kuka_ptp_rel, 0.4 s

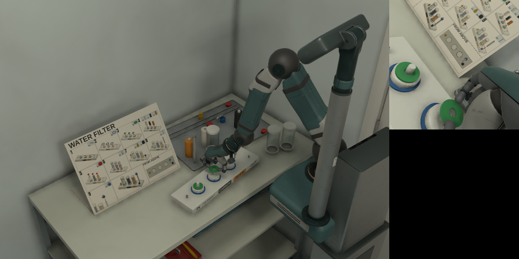R joints -25 28 138 -23 0, 439 196 72, 0 0 -100, 91 42 0, 20, tips 16 23 106, 17 71 107, 6 45 65. Torso joints 691. Base. Camera -696 1084 1378, 65 -46 -61, -58 -81 -1

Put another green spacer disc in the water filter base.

PTP_REL {A1 0.47, A2 3.24, A3 -0.23, A4 -3.65, A5 3.77}
GRIP(4.9)
